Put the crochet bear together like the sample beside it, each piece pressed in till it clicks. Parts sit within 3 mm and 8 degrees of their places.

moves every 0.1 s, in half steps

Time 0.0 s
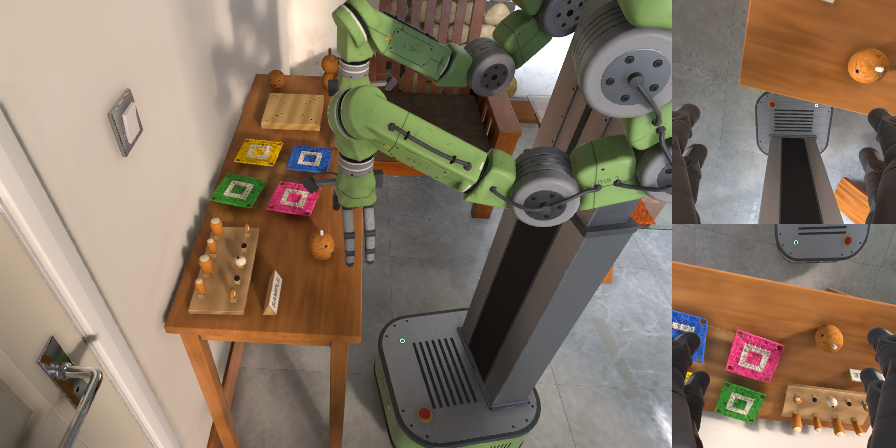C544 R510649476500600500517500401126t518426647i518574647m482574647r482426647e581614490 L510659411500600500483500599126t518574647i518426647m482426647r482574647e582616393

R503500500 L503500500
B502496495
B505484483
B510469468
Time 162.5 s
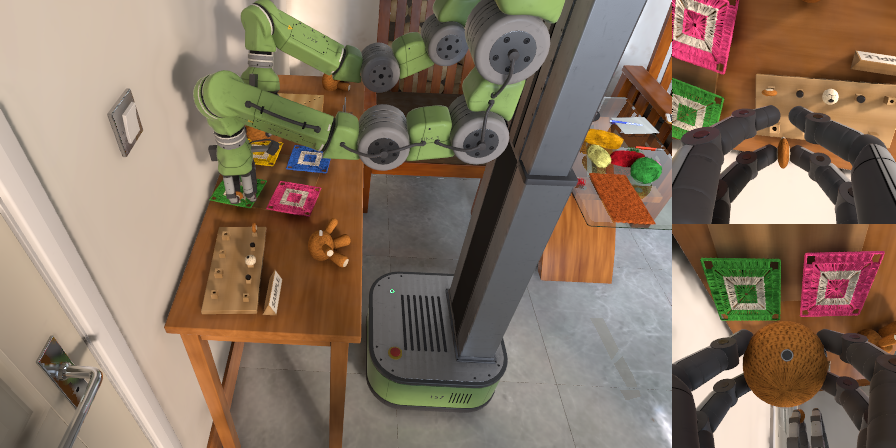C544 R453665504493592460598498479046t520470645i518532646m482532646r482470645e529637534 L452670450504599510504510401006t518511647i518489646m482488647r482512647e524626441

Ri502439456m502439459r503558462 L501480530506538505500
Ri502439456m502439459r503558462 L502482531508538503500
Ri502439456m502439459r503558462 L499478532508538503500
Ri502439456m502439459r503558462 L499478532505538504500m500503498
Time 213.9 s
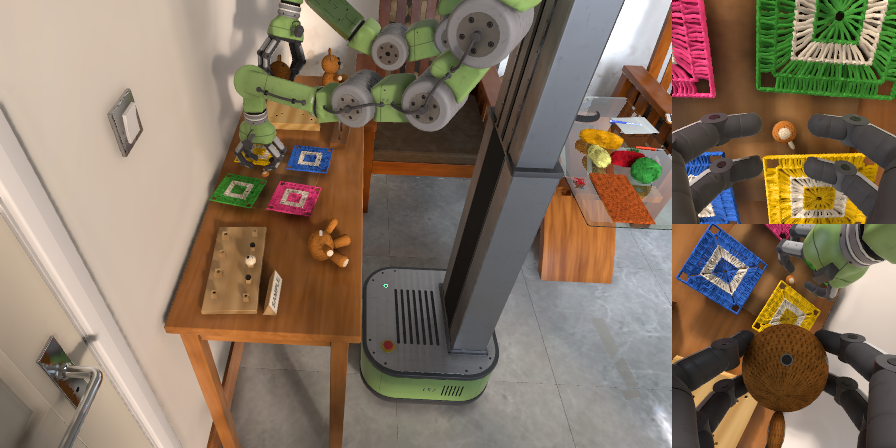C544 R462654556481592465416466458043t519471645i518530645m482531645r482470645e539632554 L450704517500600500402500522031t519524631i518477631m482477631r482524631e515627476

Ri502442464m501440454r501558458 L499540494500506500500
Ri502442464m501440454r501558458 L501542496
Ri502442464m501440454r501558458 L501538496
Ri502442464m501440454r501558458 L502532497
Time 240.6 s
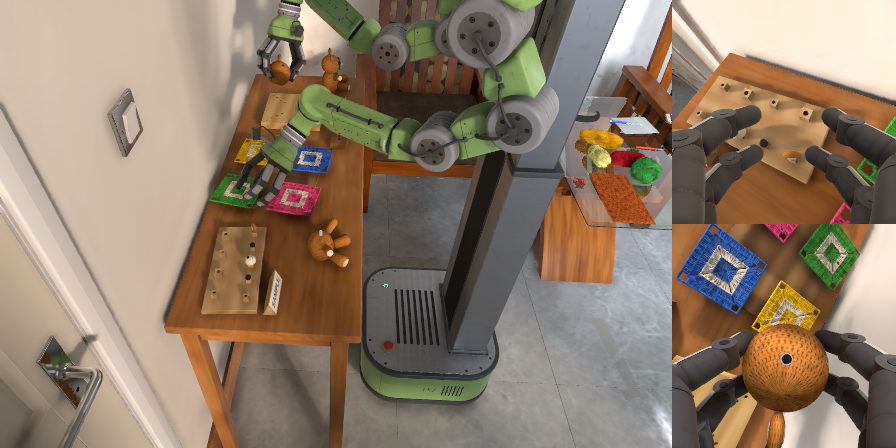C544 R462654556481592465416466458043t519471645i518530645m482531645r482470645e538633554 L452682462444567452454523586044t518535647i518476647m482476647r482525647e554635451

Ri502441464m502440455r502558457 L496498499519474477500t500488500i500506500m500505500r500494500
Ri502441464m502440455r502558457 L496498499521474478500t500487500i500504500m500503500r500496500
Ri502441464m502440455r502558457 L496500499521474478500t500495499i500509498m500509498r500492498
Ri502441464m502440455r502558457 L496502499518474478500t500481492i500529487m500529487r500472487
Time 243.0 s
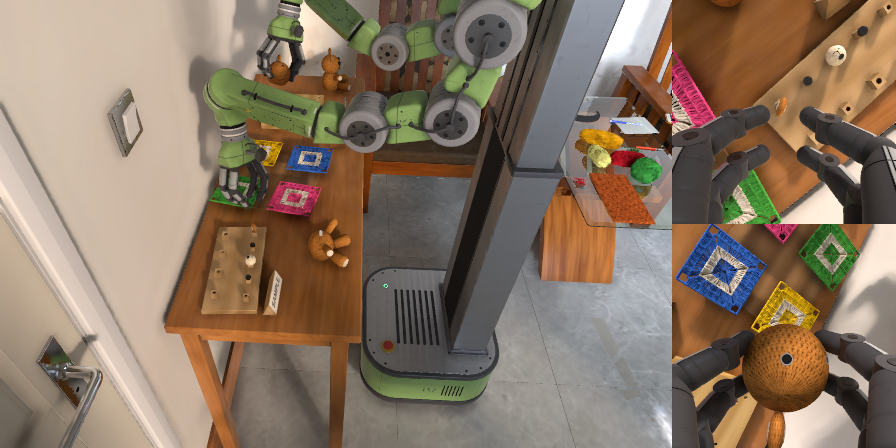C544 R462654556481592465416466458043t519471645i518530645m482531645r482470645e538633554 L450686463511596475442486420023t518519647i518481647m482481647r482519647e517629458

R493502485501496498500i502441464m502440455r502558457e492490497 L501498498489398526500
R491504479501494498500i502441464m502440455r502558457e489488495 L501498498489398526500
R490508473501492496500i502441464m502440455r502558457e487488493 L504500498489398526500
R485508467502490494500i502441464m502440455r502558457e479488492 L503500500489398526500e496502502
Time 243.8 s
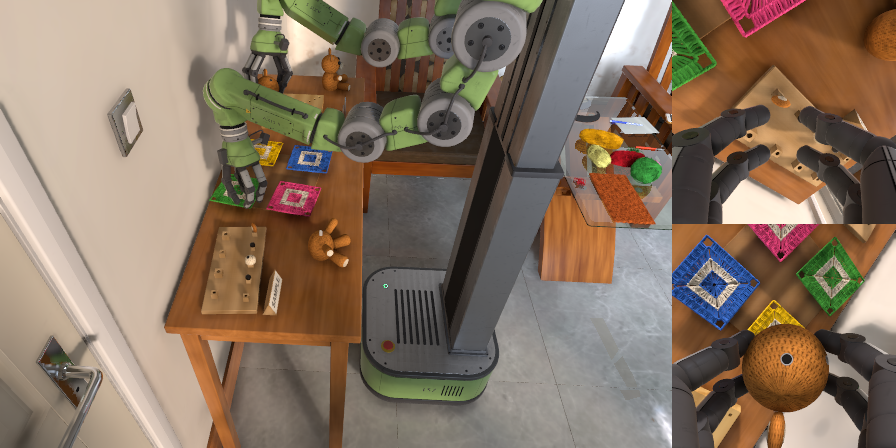C544 R455658543492594466420474446043t519471645i518530645m482531645r482470645e531628551 L450686463511596475572475435023t518519647i518481647m482481647r482519647e517635458

R475514450502486494500i502441464m502440455r502558457 L501498498489398526500
R475514450502486494500i502441464m502440456r502558457 L503500500489398526500
R478514452502486494500i502441464m502440456r502558457 L503500500489398526500e496504502
R480512456504488495500i502441464m502440456r502558457 L503498500488406523500
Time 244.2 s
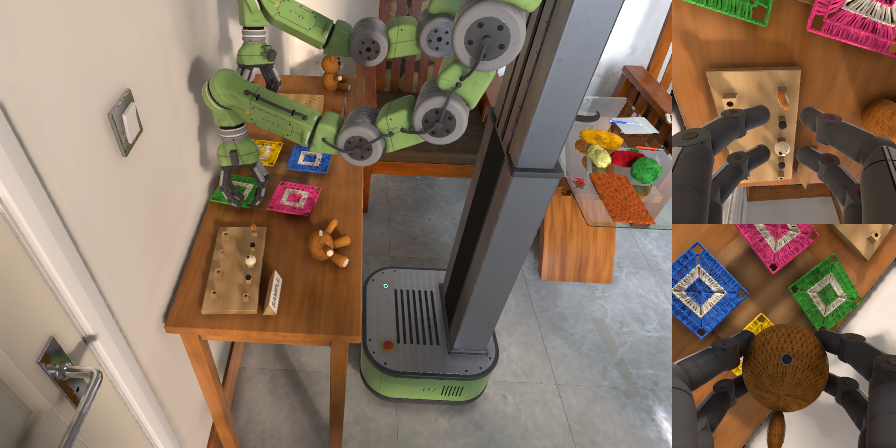C544 R449662532502594467425479437043t519471645i518530645m482531645r482470645e523626548 L450686463511596475599491512023t518519647i518481647m482481647r482519647e517638458

R484510461504490495500i502441464m502440456r502558457 L503496500490426520500
R488508469502492497500i502441464m502440456r502558457 L503504500495452514500
R490506476501492498500i502441464m502440456r502558457 L503518500498478506500
R493504483i502441464m502440456r502558457 L503528500
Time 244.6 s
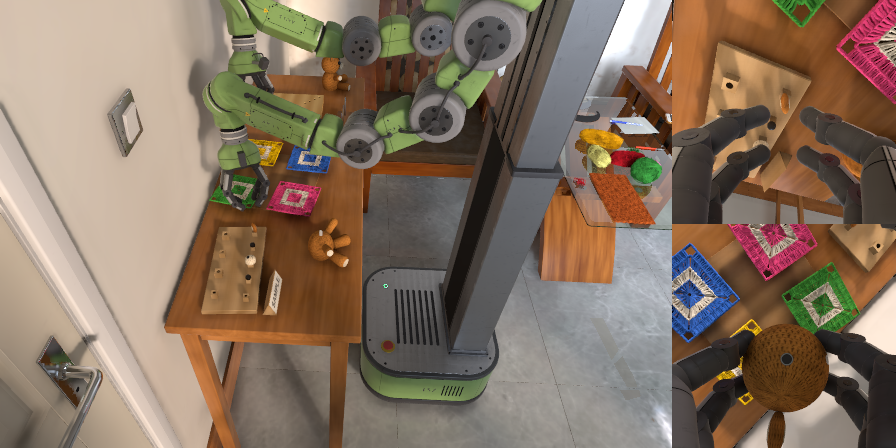C544 R446664526506595469429482432043t519471645i518530645m482531645r482470645e517625545 L450688463512596475591500540023t518519647i518481647m482481647r482519647e516639458

R495500489500496500500i502441464m502440456r502558457 L503530500
R499500494i502441464m502440456r502558457 L503526500
Ri502441464m502440456r502558457
Ri502441464m502440456r502558457
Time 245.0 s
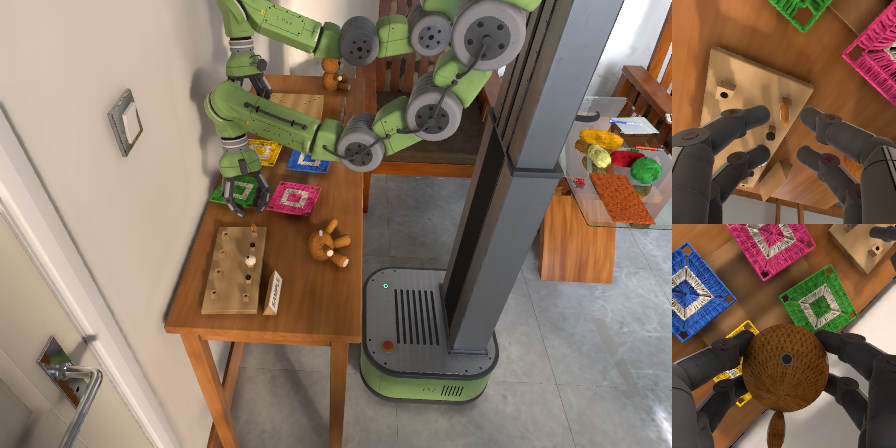C544 R445665525507595469430483431043t519471645i518530645m482531645r482470645e516624544 L450693463512596475592500540023t518519647i518481647m482481647r482519647e517641458

Ri502441464m502440456r502558457
Ri502441464m502440456r502558457
Ri502441464m502440456r502558457 L501502498500498500500
Ri502441464m502440456r502558457 L501510498499496502500
Ri502441464m502440456r502558457 L503524500499492502500
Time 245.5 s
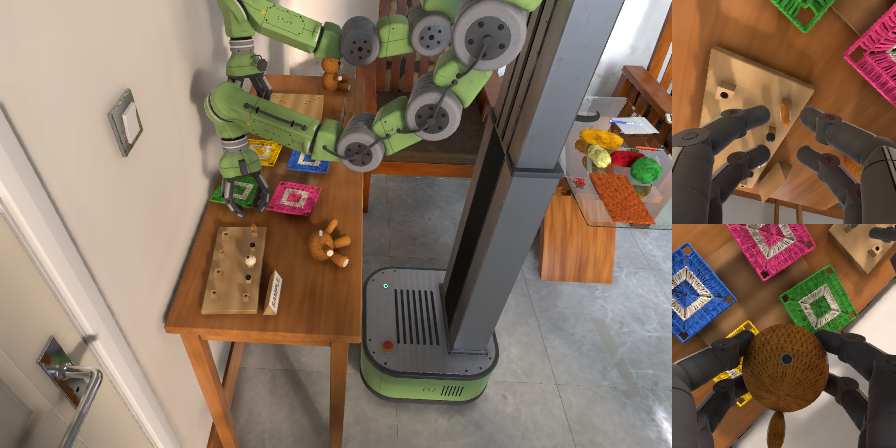C544 R445665525506595469429482431043t519471645i518530645m482531645r482470645e516625544 L450694463511596475591500541023t518519647i518481647m482481647r482519647e517642458

Ri502441464m502440456r502558457 L504538498502490501500
Ri502441464m502440456r502558457 L504546498502490501500
Ri502441464m502440456r502558457 L503546500
R501498498501500498500i502441464m502440456r502558457 L503536500
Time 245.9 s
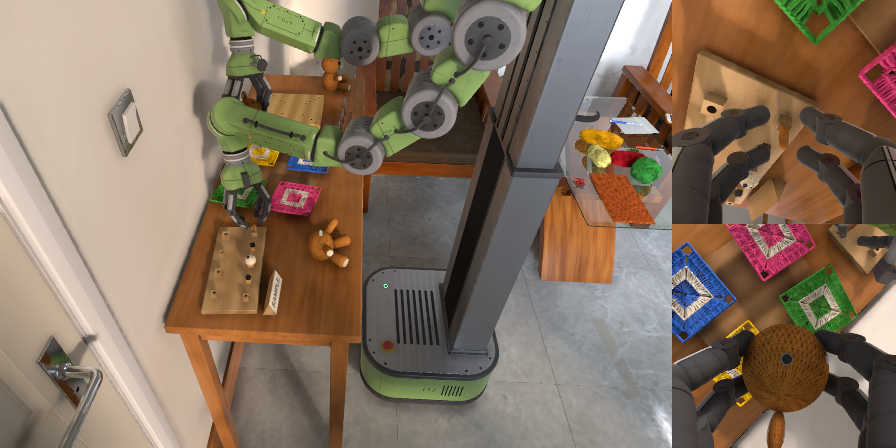C544 R445665525506595469429482431043t519471645i518530645m482531645r482470645e516625544 L450703463513596476588500547023t518519647i518481647m482481647r482519647e517643458

Ri502441464m502440456r502558457 L503524500
Ri502441464m502440456r502558457 L503514500
Ri502441464m502440456r502558457
Ri502441464m502440456r502558457
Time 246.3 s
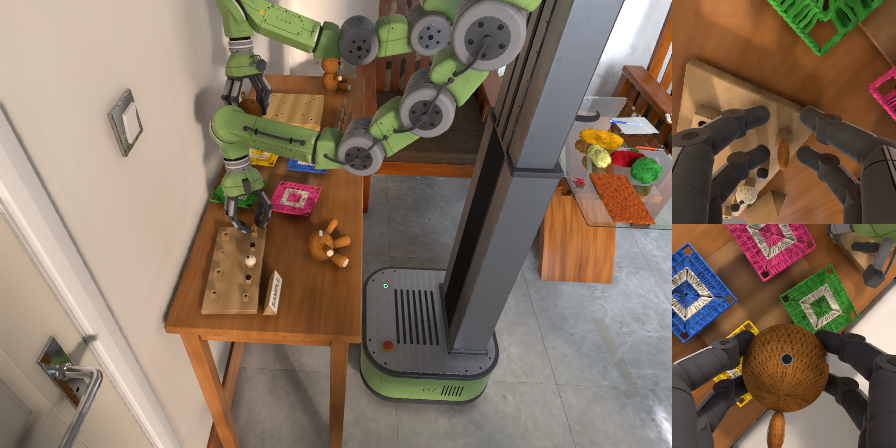C544 R445665524507595470429483431043t519471645i518530645m482531645r482470645e516624544 L450707463513596476588500547023t518519647i518481647m482481647r482519647e517644458

Ri502441464m502440456r502558457
Ri502441464m502440456r502558457
Ri502441464m502440456r502558457 Lt500494500i500505500m500505500r500495500
Ri502441464m502440456r502558457
Ri502441464m502440456r502558457 Lt500494500i500505500m500505500r500495500
Ri502441464m502440456r502558457 Lt500496498i500505498m500505498r500495498
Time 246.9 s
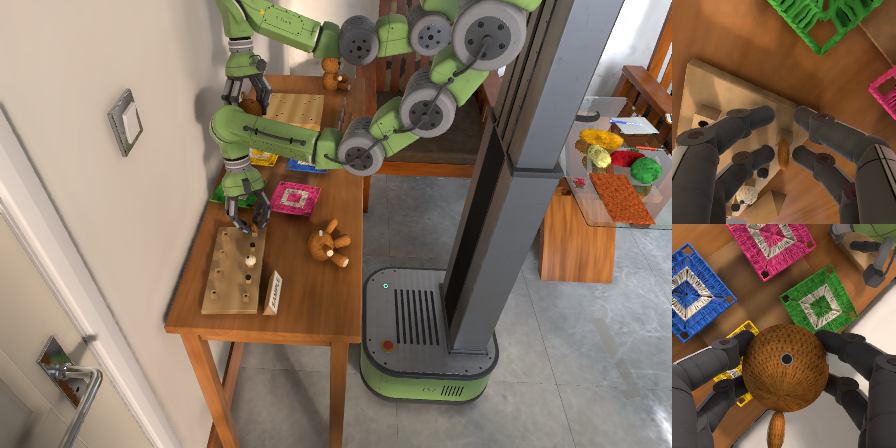C544 R445665524507595470429483431043t519471645i518530645m482531645r482470645e516624544 L450706463512596476588500547012t518514647i518485647m482485647r482515647e517644458

Ri502441464m502440456r502558457 Lt500483492i500524489m500524489r500476489
Ri502441464m502440456r502558457 Lt500497499i500504499m500504499r500496499
Ri502441464m502440456r502558457 Lt500489495i500517492m500520491r500480491
Ri502441464m502440456r502558457 Lt500493497i500510495m500516493r500484493
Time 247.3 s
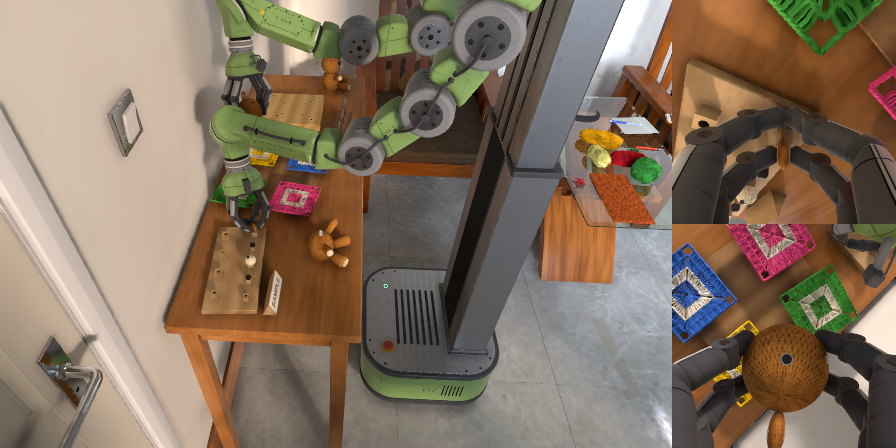C544 R445665524507595470429483431043t519471645i518530645m482531645r482470645e516624544 L450706463512596476588500547000t518507644i518494644m482489645r482511645e517644458

Ri502441464m502440456r502558457 L501494498t500505502i500494503m500499501r500501501
Ri502441464m502440456r502558457 L501486498
Ri502441464m502440456r502558457 L503472500m500499501r500501501
Ri502441464m502440456r502558457 L502454501499504502500m500500501
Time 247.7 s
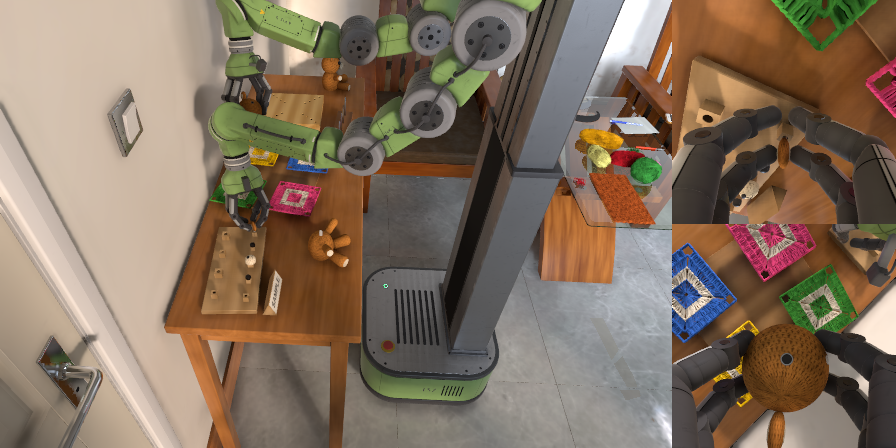C544 R445665524507595470429483431043t519471645i518530645m482531645r482470645e516624544 L450704463512596476588500547006t518511646i518489646m482488647r482512647e517644458

Ri502441464m502440456r502558457 L502442501499514504500
Ri502441464m502440456r502558457 L500438503499526509500m500501500r500499500
Rt498542479i502441464m502440456r502558457 L501448506496532512500
Ri502441464m502440456r502558457 L498462506496536512500m500501499
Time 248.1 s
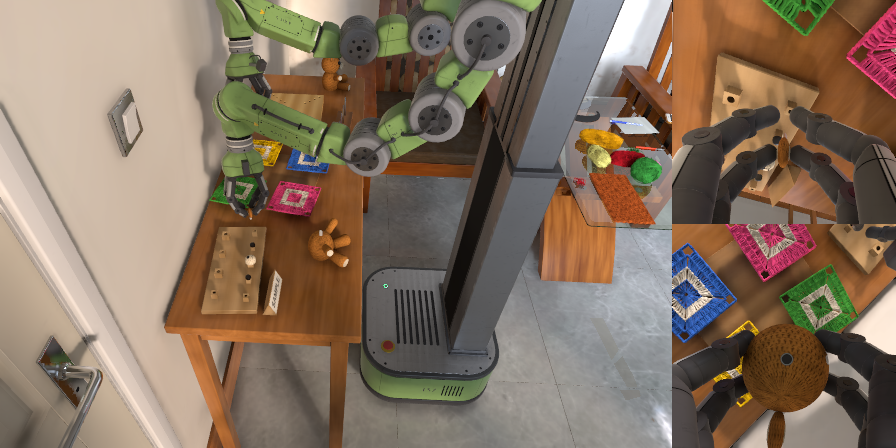C544 R445665524507595470429483431043t519471645i518530645m482531645r482470645e516624544 L449692463502596474594507532007t518512646i518489647m482488647r482512647e521645458

Ri502441464m502440456r502558457 L496472505496538512500
R503498500i502441464m502440456r502558457 L498478503496538512500m500501499
Ri502441464m502440456r502558457 L499480504495538514500r500498499
Ri502441464m502440456r502558457 L498480503497536515500
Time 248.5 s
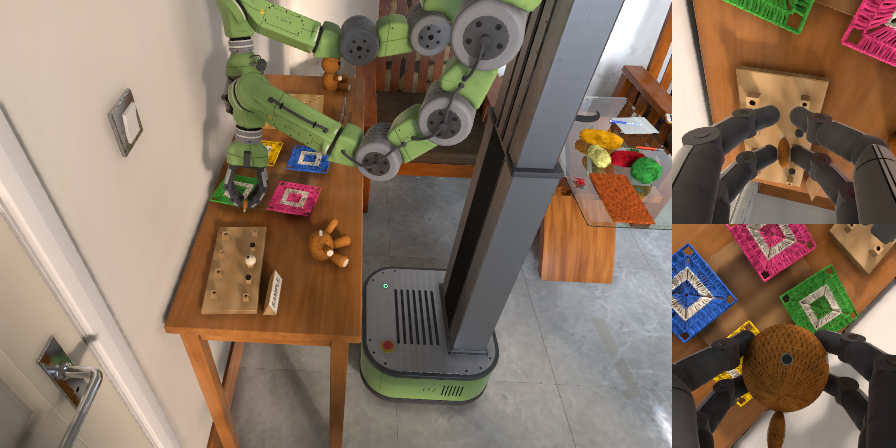C544 R445665524507595469429483431043t519471645i518530645m482532645r482470645e516624544 L448687464486595473599516505007t518512646i518489647m482488647r482512647e528648457

Ri502441464m502440456r502558457 L498480503498536513500
Ri502441464m502440456r502558457 L498480503496536512500m500502500
Ri502441464m502440456r502558457 L498480503495538514500
Ri502441464m502440456r502558457 L496480505497538515500
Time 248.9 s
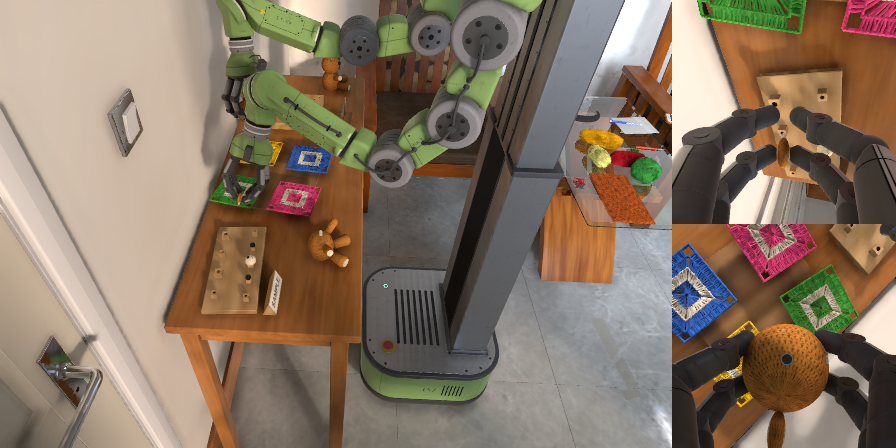C544 R445665524507595470429483431043t519471645i518530645m482532645r482470645e516624544 L446683465470592476594525479007t518512646i518489647m482488647r482512647e534650456

Ri502441464m502440456r502558457 L498482506498536513500m500502499
Ri502441464m502440456r502558457 L498480503498536513500
Ri502441464m502440456r502558457 L499480502498538513500m500502499
Ri502441464m501440456r502558457 L498480503497538515500r500498499
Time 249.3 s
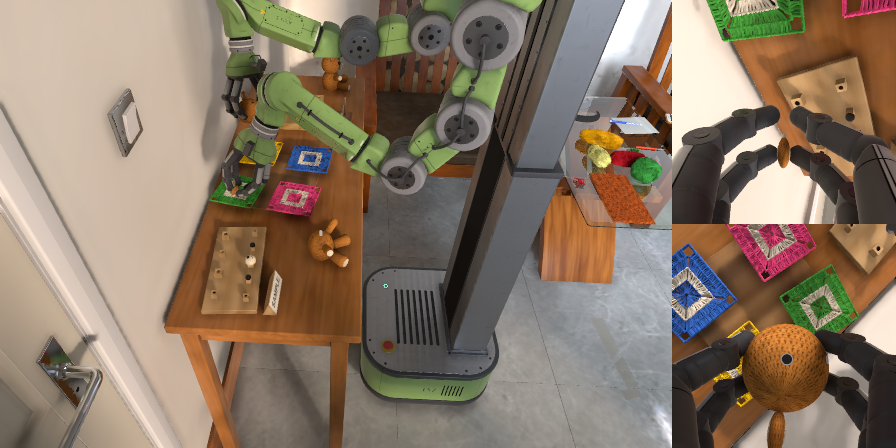C544 R445665524507595469429483431043t519471645i518530645m482532645r482470645e516624544 L445679467456589485582533454007t518512646i518489647m482488647r482512647e540653453

Ri502441464m501440456r502558457 L498480503495536514500
Ri502441464m501440456r502558457 L498480506495536514500m500502499
Ri502441464m501440456r502558457 L497480508495538514500
Ri502441464m501440456r502558457 L499480509493538513500
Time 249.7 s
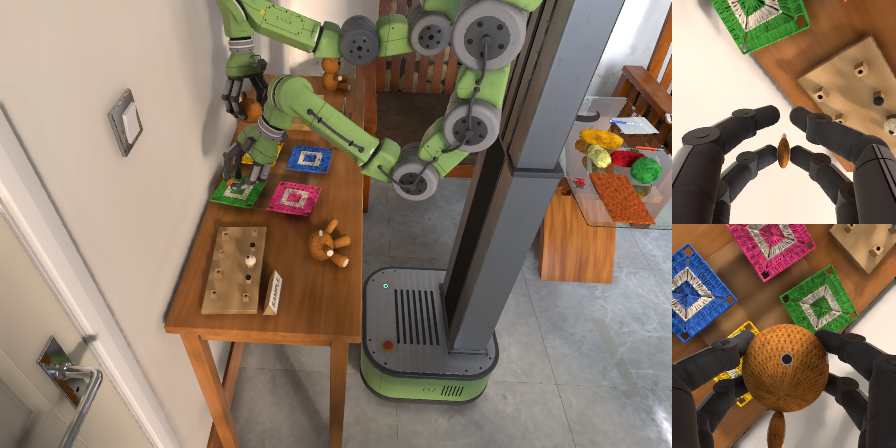C544 R445665524507595470429483431043t519471645i518530645m482532645r482470645e516624544 L444675468445583496563538433007t518512646i518489647m482488647r482512646e546655451

Ri502441464m501440456r501558457 L500480510492536511500r500497500
Ri502441464m501440456r501558457 L501478513491536513500
Ri502441464m501440456r501558457 L502480514489536512500
Ri502441464m501440456r501558457 L503478517488536513500
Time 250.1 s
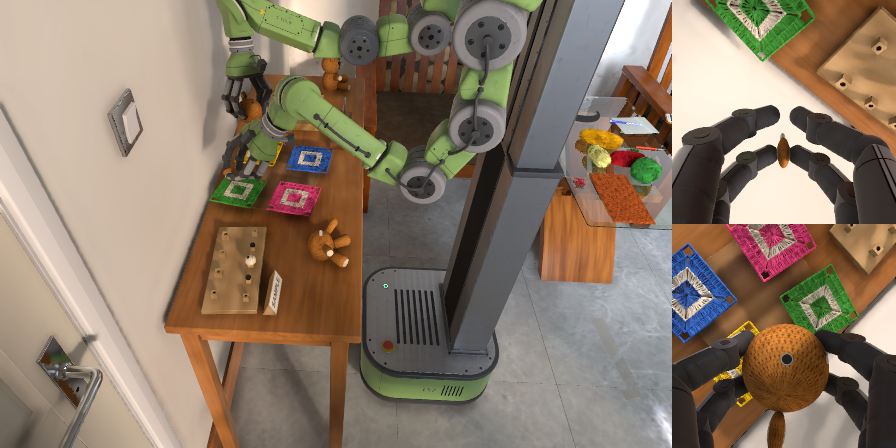C544 R445665524507595470429483431043t519471645i518530645m482532645r482470645e516624544 L443671471438579506540537416007t518512646i518489647m482488647r482512647e549655449

Ri502441464m501440456r501558457 L503478517486536512500m500503499
Ri502441464m501440456r501558457 L504478518486534512500
Ri502441464m501440456r501558457 L505480521485534511500
Ri502441464m501440456r501558457 L504478522485534511500r500497499
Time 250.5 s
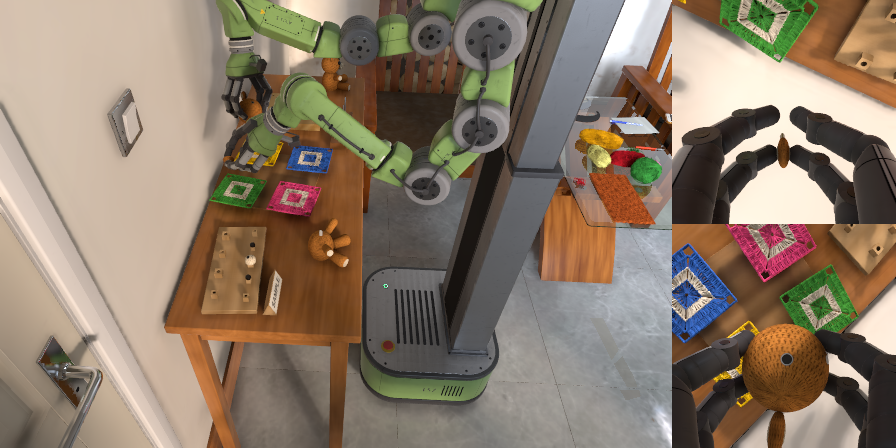C544 R445665524507595470429483431043t519471645i518530645m482532645r482470645e516624544 L444667475434574514515531406007t518512646i518489647m482488647r482511647e551655449

Ri502441464m501440456r501558457 L504478522483534513500
Ri502441464m501440456r501558457 L504478522483534513500r500497498
Ri502441464m501440456r501558457 L505478524485536511500
Ri502441464m501440456r501558457 L505478524485534511500
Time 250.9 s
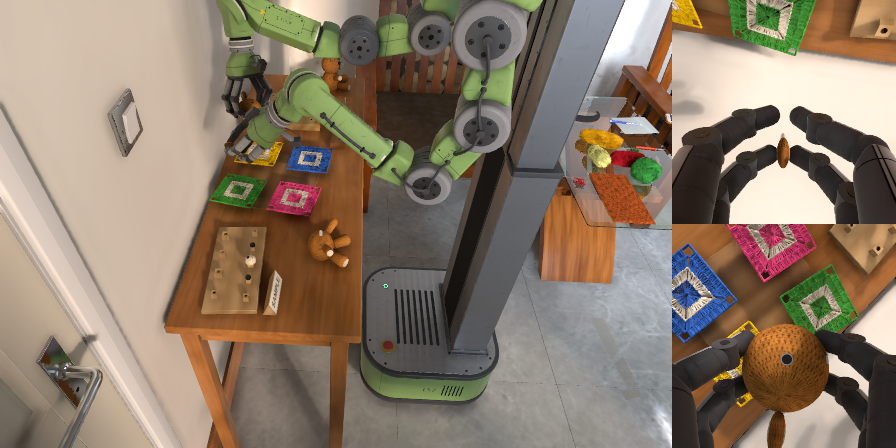C544 R445665524507595470429483431043t519471645i518530645m482532645r482470645e516624544 L444662481433570522488519403007t518512646i518489647m482488647r482511647e552655448

Ri502441464m501440456r501558457 L507478527483534510500r500498499
Ri502441464m501440456r501558457 L509476531483536510500
Ri502441464m501440456r501558457 L510474537484536508500
Ri502441464m501440456r501558457 L512474541484534508500
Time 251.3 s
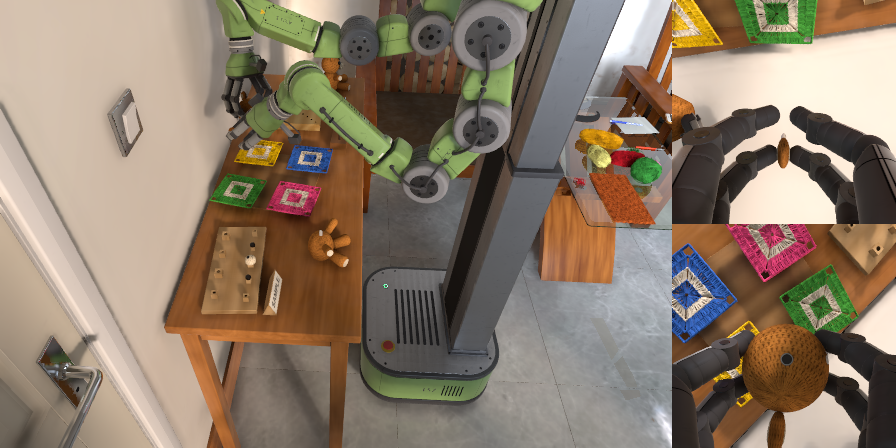C544 R445665524507595470429483431043t519471645i518530645m482532645r482470645e516624544 L446657487434569531463506407007t518512646i518489647m482488646r482511646e550654449

Ri502441464m501440456r501558457 L513476547483534507500
Ri502441464m501440456r501558457 L517474552482536504500
Ri502441464m501440456r501558457 L520472558482536504500m500504499
Ri502441463m501440456r501558456 L522470565482536502500
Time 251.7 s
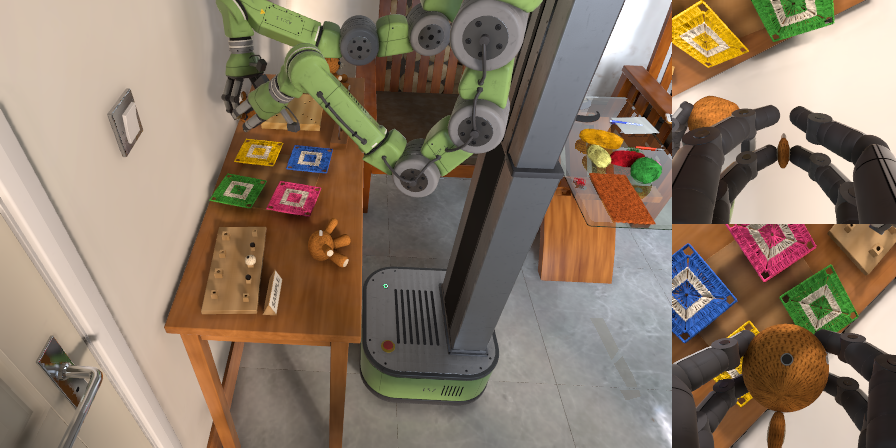C544 R445665524507595470429483431043t519471645i518530645m482532645r482470645e516624544 L449652498440571538441493420007t518512646i518489647m482488646r482512646e546652452

Ri502441463m501440456r501558456 L523472568482534502500
Ri502441464m501440456r501558457 L523472571482534502500r500497499
Ri502441464m501440456r501558457 L519484566483532500500
Ri502441464m501440456r501558457e497502500 L509502556487526501500e479480522
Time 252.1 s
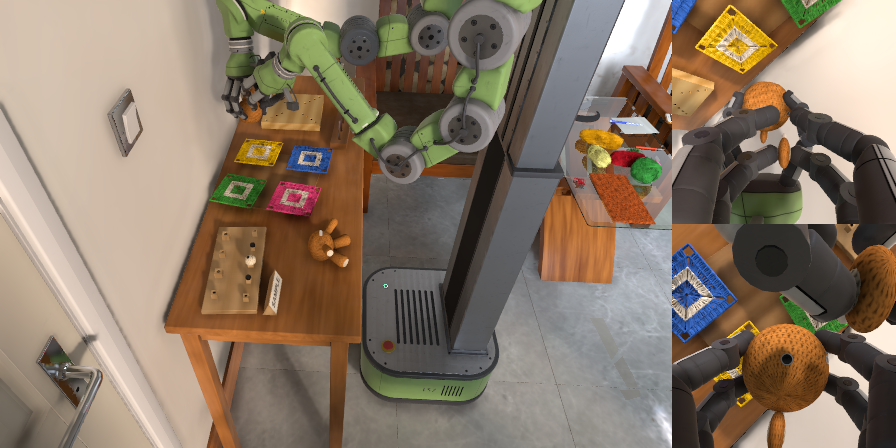C544 R445665525507595470429483431043t519471645i518530645m482532645r482470645e516624544 L453648512449576541424482438007t518512646i518489647m482489647r482512646e539648458

Ri502441463m501440456r501558456 L499518539493516500500
Ri502441463m501440456r501558456 L496524519497508500500m500503500
Ri502441463m501440456r501558456 L496518505
Ri502441463m501440456r501558456 L498506499
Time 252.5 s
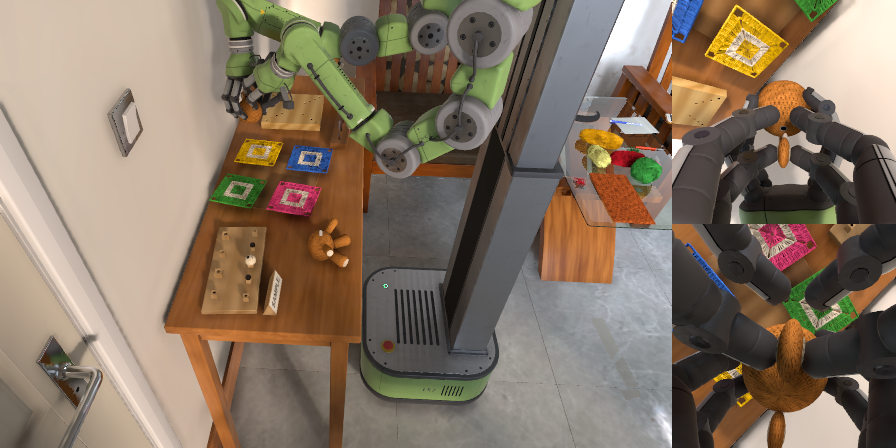C544 R445665525507595469429483431043t519471645i518530645m482532645r482470645e516624544 L453652518452577542419480445007t518512646i518489647m482489647r482512646e538647460

Ri502441463m501440456r501558456 Lm500503499
Ri502441463m501440456r501558456 L501498498r500496499
Ri502441463m501440456r501558456 Lm500503498
Ri502441463m501440456r501558456 L501498498501500498500
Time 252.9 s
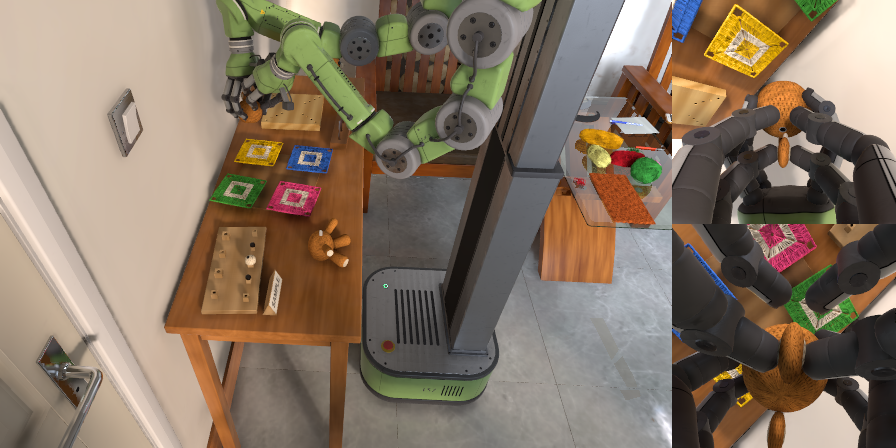C544 R445665525507595470429483431043t519471645i518530645m482532645r482470645e516624544 L452652518452577542419480445007t518512646i518489647m482489647r482512647e538647460

Ri502441463m501440456r501558456 L501498498504500495500
Ri502441463m501440456r501558456 L501502498505502494500
Ri502441463m501440456r501558456 L502506501504502491500
Ri502441463m501440456r501558456 L499510502504502491500
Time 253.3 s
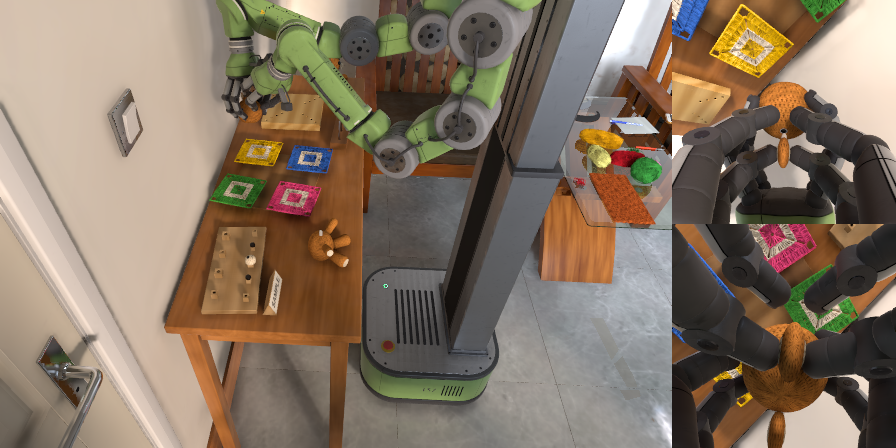C544 R445665525507595470429483431043t519471645i518530645m482532645r482470645e516624544 L452653518456578545418485445007t518512646i518489647m482489647r482511647e537647460

Ri502441463m501440456r501558456 L496512502
Ri502441463m501440456r501558456 L497510500
Ri502441463m501440456r501558456 L500506500
Ri501441463m501440456r501558456 L502502501
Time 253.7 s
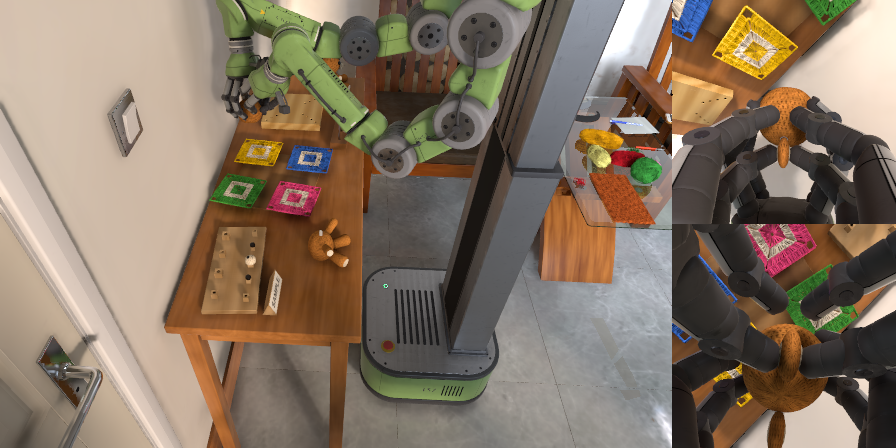C544 R445665525507595470429483431043t519471645i518530645m482532645r482471645e516624544 L451655519458578546417488445007t518512646i518489647m482489647r482511647e536647460

Ri501441463m501440456r501558456
Ri501441464m501440457r501558457
Ri501441464m501440457r501558457
Ri501441464m501440457r501558457 Lm500503498
Ri501441463m501440456r501558456 Lt500505501i500495500m500497499r500502500
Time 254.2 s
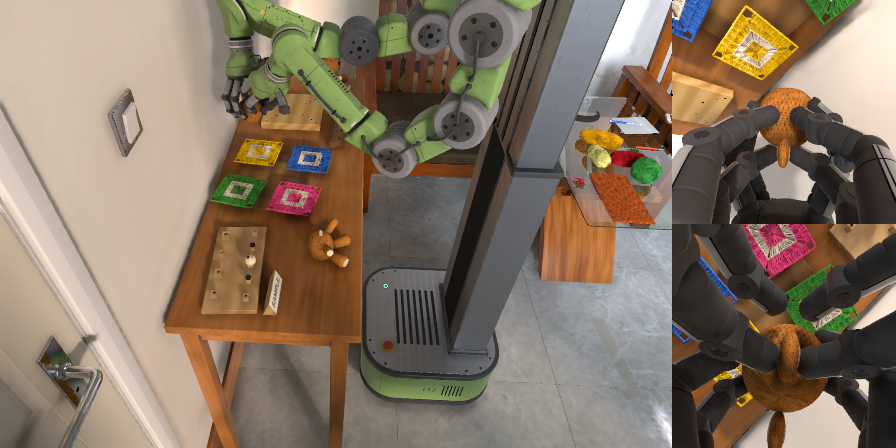C544 R445665525507595469429483431043t519471645i518530645m482532645r482470645e516624544 L451655519458578546417488445007t518512646i518489647m482488647r482511647e536647460

Ri501441463m501440456r501558456 Lr500503500
Ri501441464m501440457r501558457 Lt500504500m500496499r500504500
Ri501441464m501440457r501558457 Lm500497500r500504500
Ri501441464m501440457r501558457 Lm500498501
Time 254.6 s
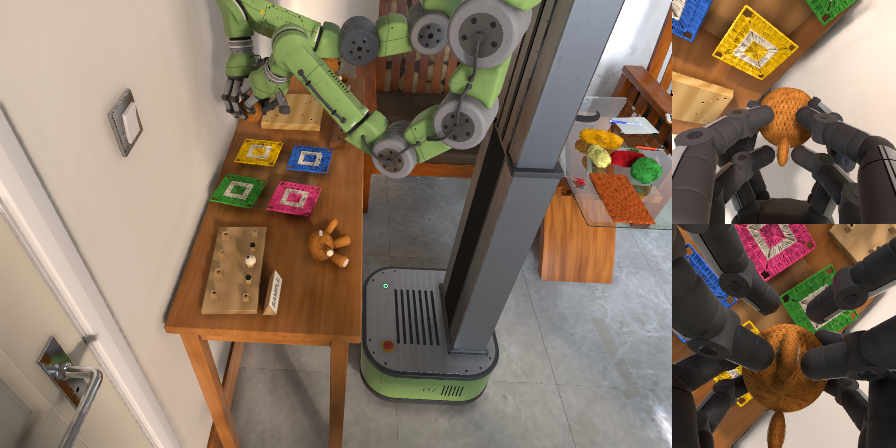C544 R445665525507595469429483431043t519471645i518530645m482532645r482471645e516624544 L451655519458578546417488445017t518516647i518484647m482484646r482515647e536647460

Ri501441464m501440457r501558457
Ri501441464m501440457r501558457
Ri501441464m501440457r501558457 L505494496499500502500
Ri501441464m501440457r501558457 L508486496496498505500
Ri501441464m501440457r501558457 L512478494495496506500
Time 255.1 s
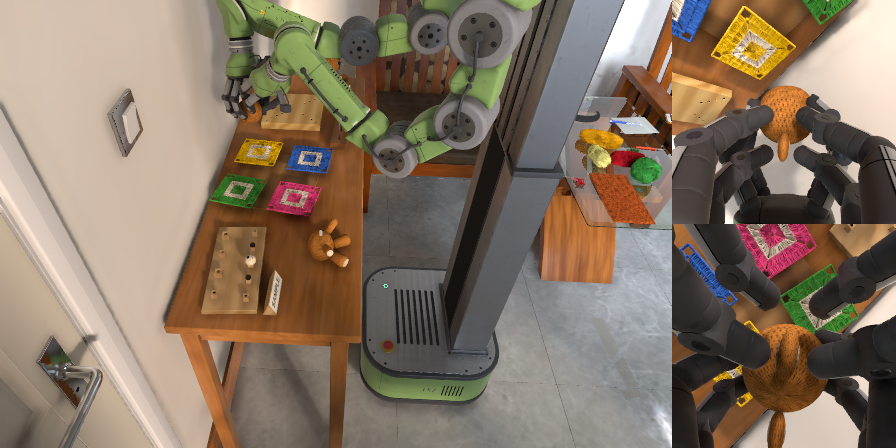C544 R445665524507595470429483431043t519471645i518530645m482532645r482471645e516624544 L452653518456578544418485444017t518517646i518484647m482484647r482516647e536647460

Rt499542479i501441464m501440457r501558457 L514476495496496509500
Ri501441464m501440457r501558457 L511480495
Ri501441463m501440456r501558456 L508488496498500503500
Ri501441463m501440456r501558456
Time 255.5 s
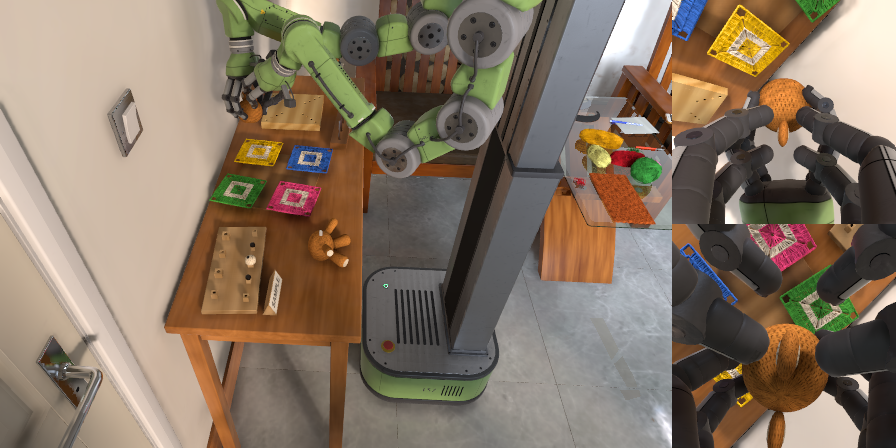C544 R445665525507595470429483431043t520472645i518530645m482531645r482471645e516624544 L454650517452577542419481444017t518517646i518484647m482484647r482516647e538647460

Ri501441463m501440456r501558456
Ri501441463m501440456r501558456
Ri501441463m501440456r501558456
Ri501441463m501440456r501558456 Lt500495500i500505500m500505500r500495500
Ri501441463m501440456r501558456
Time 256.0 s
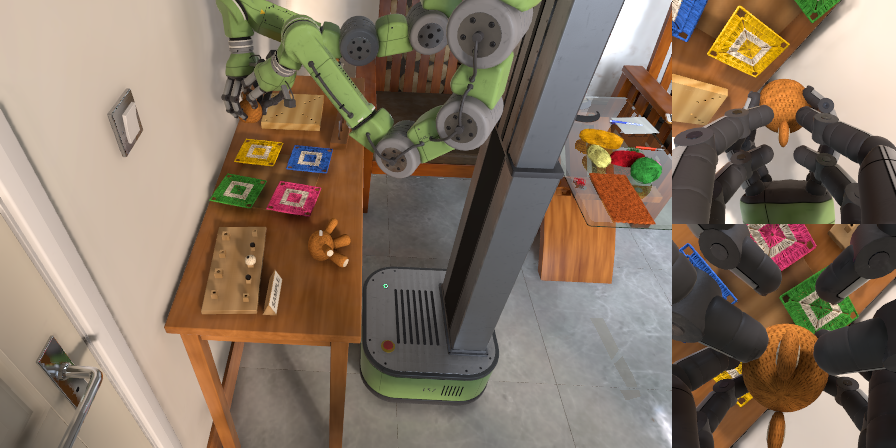C544 R445665525507595470429483431043t520472645i518530645m482531645r482471645e516624544 L454650517453577542419481444015t518516646i518485647m482485647r482516647e538647460

Ri502441463m501440456r501558456 Lt500495500i500505500m500505500r500495500
Ri502441463m501440456r501558456 Lt500495500i500505500m500505500r500495500
Ri502441463m501440456r501558456 Lt500495500i500505500m500505500r500495500
Ri502441463m501440456r501558456 Lt500495500i500505500m500505500r500495500
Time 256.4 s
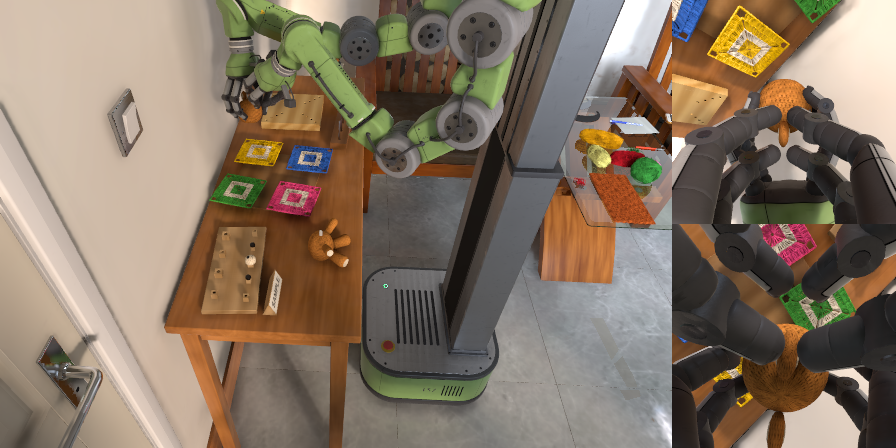C544 R445665525507595470429483431043t520472645i518530645m482531645r482471645e516624544 L454650517453577542419481444002t518508646i518491647m482491647r482509647e538647460

Rt498542479i502441463m501440456r501558456 Lt500496500i500505500m500505500r500495500
Ri502441463m501440456r501558456 Lt500490496i500515493m500515493r500485493
Ri502441463m501440456r501558456 Lt500474484i500537474m500536475r500464475
Ri502441463m501440456r501558456 Lt500476486i500534477m500533478r500467478
Ri502441463m501440456r501558456 L500500500t500484491i500524486m500523486r500477486
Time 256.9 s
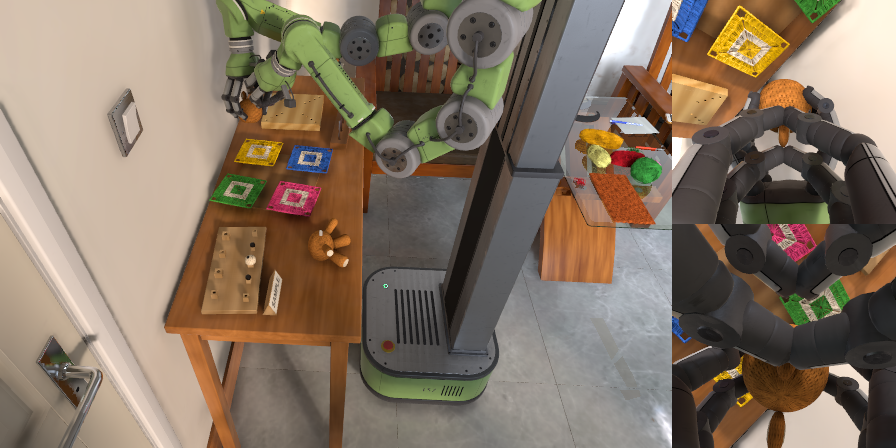C544 R445665525507595470429483431043t520472645i518530645m482531645r482471645e516624544 L454650517453577542419481444000t518504646i518495646m482495646r482505646e538647460

Ri502441463m501440456r501558456 Lt500492495i500514493m500513493r500487493
Ri502441463m501440457r501558457 Lt500499499i500504498m500503498r500497498
Ri502441463m501440457r501558457 L503500500t500499499i500503499m500502499r500498499
Ri502441463m501440457r501558456 Lt500499498i500503498
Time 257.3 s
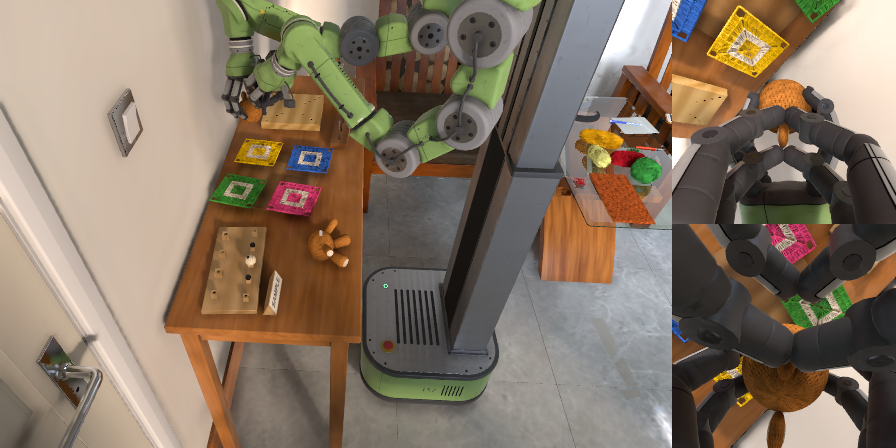C544 R445665525507595470429483431043t520472645i518530645m482531645r482471645e516624544 L453651517453577542419481444000t518506646i518494647m482494646r482507646e538647460

Ri502441463m501440457r501558456 Lm500503498r500497498
Ri502441463m501440456r501558456 Lt500498499
Ri502441463m502440457r502558457
Ri502441463m502440457r502558457 Li500503499
Ri502441463m502440457r502558456 Lr500497499
Ri502441463m502440457r502558456 Lm500503499
Ri502441463m502440457r502558456 L501500498
R503496500i502441463m502440457r502558457 L500504500
R502494497497500500500i502441463m502440457r502558457 L499508502
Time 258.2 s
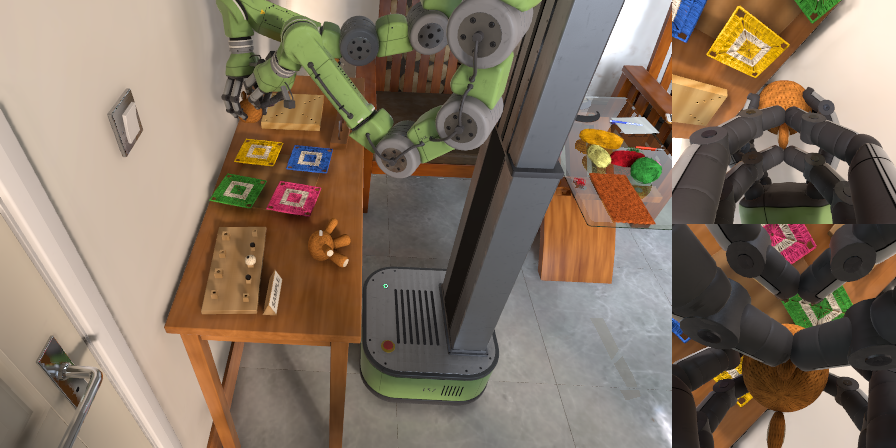C544 R445665525507595470429483431043t520472645i518530645m482531645r482471645e516624544 L453651518453577542419481444000t518507646i518494646m482494646r482507646e538647460

R502492497i502441463m502440457r502558456 L499510502
Ri502441463m502440457r502558457 L500510500
R502492497i502441463m502440457r502558457 L500512500498498499500
Ri502441463m502440457r502558457 L500510500
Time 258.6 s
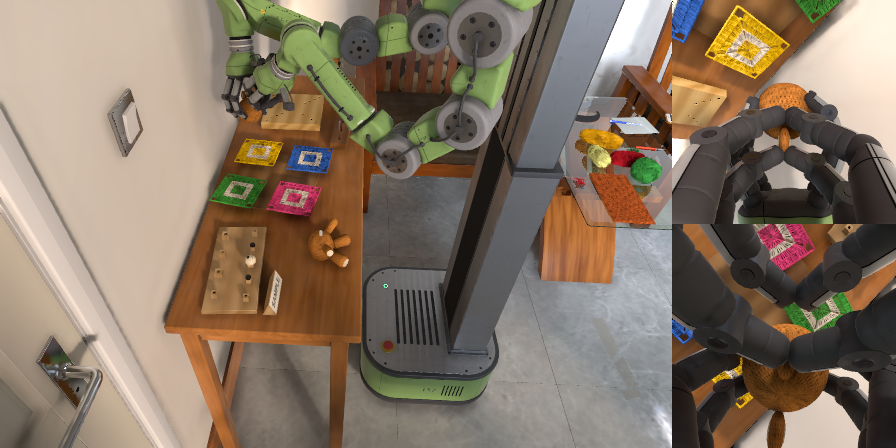C544 R445664524507595468429483431043t520472645i518530645m482531645r482470645e516624544 L453653518452577542420481444000t518507646i518494646m482493646r482507646e538647460

Ri502441463m502440457r502558457
Ri502441463m502440457r502558457 Lm500505499r500495499
Ri502441463m502440457r502558457 Lr500494499
Ri502441463m502440457r502558457 Lm500506498
R503492500i502441463m502440457r502558457 Lr500493498
Ri502441463m502440457r502558457 L501510498m500507498
R503492500i502441463m502440457r502558457 L501512498
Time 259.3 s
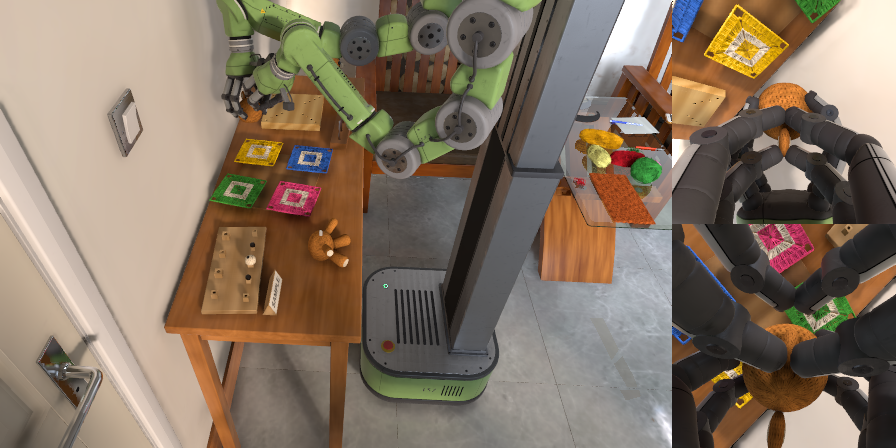C544 R445664524507595468429482431043t520472645i518530645m482532645r482470645e516624544 L452653518452577542420481443000t518507646i518494646m482492646r482509647e538647460

Ri502441463m502440457r502558457 L501514498r500492498
R501490498i502441463m502440457r502558457
Ri502441463m502440457r502558457
Ri502441463m502440457r502558457 L503506500m500509497
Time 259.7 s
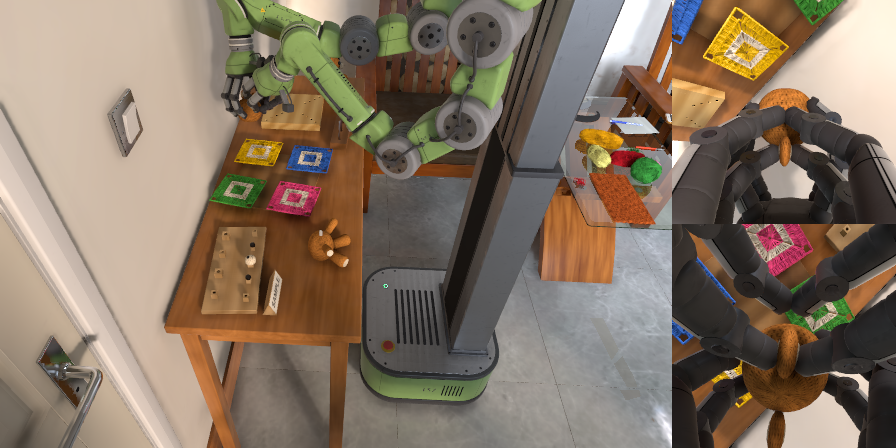C544 R445663524507595468429482431043t520472645i518530645m482531645r482470645e516624544 L452654518452577542420481443000t518507646i518494646m482491648r482512649e538648460

Ri502441463m502440457r502558457
Ri502441463m502440457r502558457
Ri502441463m502440457r502558457
Ri502441463m502440457r502558456
Ri502441463m502440457r502558457 L503502500
Ri502441463m502440457r502558457 L501498498
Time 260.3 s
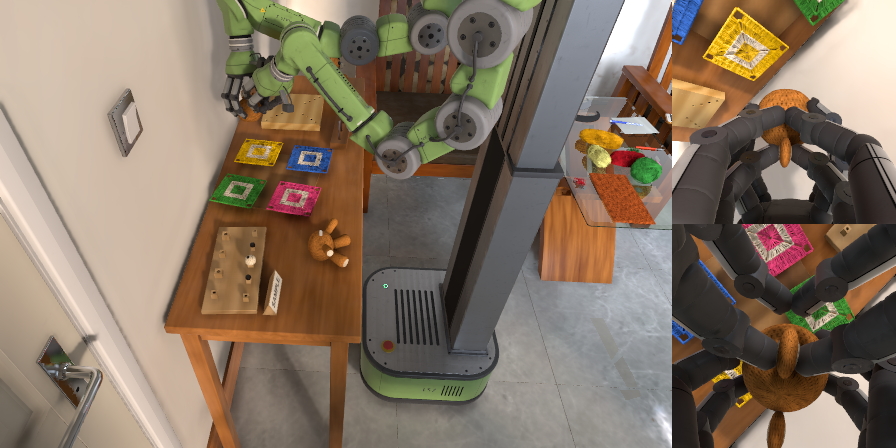C544 R445663524507595468429482431043t520472645i518530645m482531645r482471645e516624544 L452654518452577541420481443000t518507646i518494646m482491648r482512649e538648460

Ri502441463m502440457r502558457 L501496498t500497499
R503496500i502441463m502440457r502558457
Ri502441463m502440457r502558457
Ri502441463m502440457r502558457
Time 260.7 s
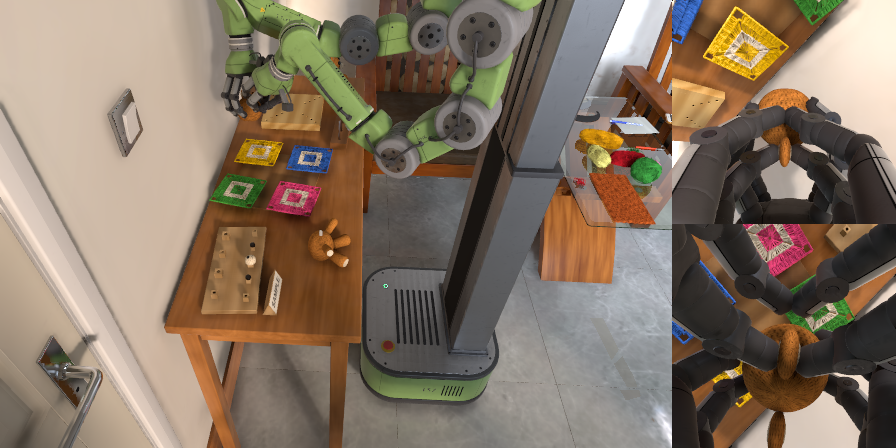C544 R445663524507595468429482431043t520472645i518530645m482532645r482471645e516624544 L452654518452578541420481443000t518507646i518494646m482490648r482512649e538647460

Ri502441463m502440457r502558457
Ri502441463m502440457r502558457
Ri502441463m502440457r502558457
Ri502441463m502440457r502558457 Lt500501499i500501499m500506497r500492496
Ri502441463m502440457r502558457 Lt500507500i500494500m500499498r500499497
Ri502441463m502440457r502558457 Lt500511501i500489501m500495499r500504498
